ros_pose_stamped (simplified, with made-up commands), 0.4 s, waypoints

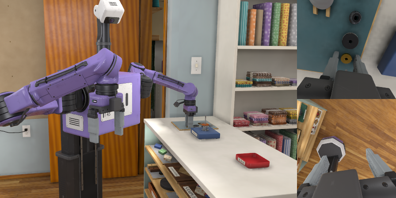R 415 -355 232, 0 0 -100, 0 -100 0, 94. L 130 624 21, 0 0 -100, 75 -67 0, 39. Base. Camera 1087 -1041 506, -59 79 -17, 80 61 1
right_pose: {position: {x: 0.4145, y: -0.3551, z: 0.2318}, orientation: {x: -1.000, y: 0.000, z: 0.000, w: 0.001}}
right_gripper: {position: 0.0940}
left_pose: {position: {x: 0.1301, y: 0.6242, z: 0.0210}, orientation: {x: -0.912, y: -0.409, z: 0.001, w: 0.000}}
left_gripper: {position: 0.0387}
base: {forward: 0.0000, left: 0.0000, turn_left: 0.000}

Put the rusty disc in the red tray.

right_pose: {position: {x: 0.4147, y: -0.3554, z: 0.2317}, orientation: {x: -1.000, y: 0.000, z: 0.000, w: 0.001}}
left_pose: {position: {x: 0.1307, y: 0.6240, z: 0.0411}, orientation: {x: -0.912, y: -0.410, z: 0.001, w: 0.001}}
